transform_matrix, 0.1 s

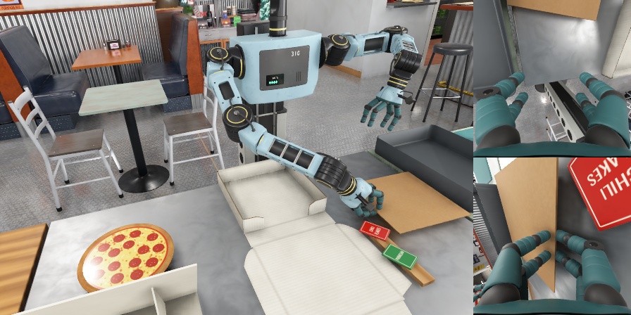R 570 76 26, 2 72 -69, -2 -69 -72, 3, tips 18 -10 129, 19 10 129, -19 10 129, -19 -10 129. L 329 268 161, 0 -34 -94, 0 -94 34, 81, tips 19 49 131, 19 -48 131, -19 -48 131, -19 48 131. Base. Camera 1133 -508 622, -83 25 -50, 32 95 -5
right matrix: 0.999 -0.025 0.022 0.570 -0.033 -0.691 0.722 0.076 -0.002 -0.723 -0.691 0.026; gripper: 0.003; thumb: 0.018 -0.010 0.129; index: 0.019 0.010 0.129; middle: -0.019 0.010 0.129; ring: -0.019 -0.010 0.129
left matrix: 1.000 0.000 0.001 0.329 0.000 -0.939 -0.345 0.268 0.001 0.345 -0.939 0.161; gripper: 0.081; thumb: 0.019 0.049 0.131; index: 0.019 -0.048 0.131; middle: -0.019 -0.048 0.131; ring: -0.019 0.048 0.131
base: 0.000 0.000 0.000

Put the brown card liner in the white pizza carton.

right matrix: 0.999 -0.025 0.022 0.570 -0.034 -0.695 0.718 0.075 -0.003 -0.719 -0.695 0.031; gripper: 0.000; thumb: 0.018 -0.002 0.125; index: 0.019 -0.004 0.122; middle: -0.019 -0.005 0.122; ring: -0.019 0.004 0.122
left index: 0.019 -0.049 0.131
